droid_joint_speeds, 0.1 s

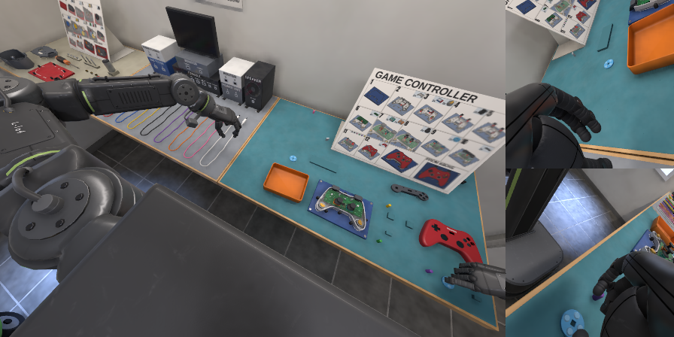R joints 82 85 -112 85 130 -74 -119, 344 -454 31, 0 0 -100, -23 97 0, 24, tips 13 14 90, 13 65 91, 5 36 62, -8 34 55, -18 33 50. L joints 92 86 -105 118 99 -43 -25, 430 303 123, 0 0 -100, -64 77 0, 25, tips 12 -20 105, 20 -58 105, 5 -58 105, -8 -34 55, -18 -33 50. Torso joints 760. Base. Head 29 59. Camera 112 32 565, 45 25 -85, 48 -88 0

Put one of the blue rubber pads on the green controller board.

[-0.14, -0.21, -0.04, -0.18, 0.01, -0.02, -0.32, 0.70, 0.000, 0.000, 0.000, 0.000, 0.000, 0.000, 0.000, 0.000, 0.000, 0.000, 0.000, 0.000, 0.000, 0.000, 0.000, 0.00, 0.00, 0.00, 0.00, 0.00, 0.00, 0.00, 0.69, 0.000, 0.000, 0.000, 0.000, 0.000, 0.000, 0.000, 0.000, 0.000, 0.000, 0.000, 0.000, 0.000, 0.000, 0.000, 0.000, 0.000, 0.000, 0.00, 0.00, 0.00]
